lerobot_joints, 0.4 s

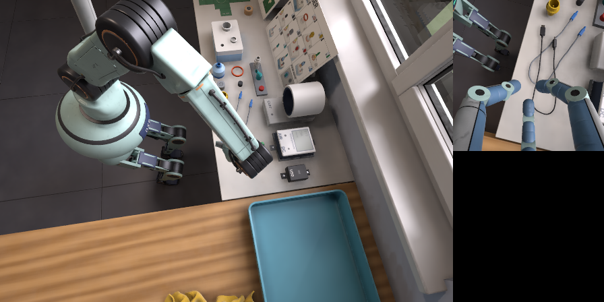R joints 30 30 97 25 71 -40, 387 -139 162, -17 47 -87, 98 -2 -21, 26, tips 0 -21 147, 18 11 146, -18 11 146. Torso joints 198. Base. Camera 352 -428 913, 2 33 -94, 100 2 3
{"j1.pos": 29.7, "j2.pos": 29.8, "j3.pos": 96.7, "j4.pos": 25.3, "j5.pos": 70.7, "j6.pos": -40.1, "grip.pos": 19, "thumb_x.pos": 0.0, "thumb_y.pos": -21.4, "thumb_z.pos": 146.6, "index_x.pos": 18.1, "index_y.pos": 10.6, "index_z.pos": 146.2, "middle_x.pos": -18.3, "middle_y.pos": 10.6, "middle_z.pos": 146.1, "t1.pos": 198.0, "forward.pos": 0.0, "left.pos": 0.0, "turn_left.pos": 0.0}

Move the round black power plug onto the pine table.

{"j1.pos": 27.2, "j2.pos": 34.9, "j3.pos": 93.5, "j4.pos": 28.8, "j5.pos": 72.7, "j6.pos": -23.1, "grip.pos": 20, "thumb_x.pos": 0.0, "thumb_y.pos": -21.8, "thumb_z.pos": 146.8, "index_x.pos": 18.8, "index_y.pos": 11.1, "index_z.pos": 146.3, "middle_x.pos": -19.1, "middle_y.pos": 11.2, "middle_z.pos": 146.3, "t1.pos": 198.0, "forward.pos": -0.1, "left.pos": 0.0, "turn_left.pos": 0.0}
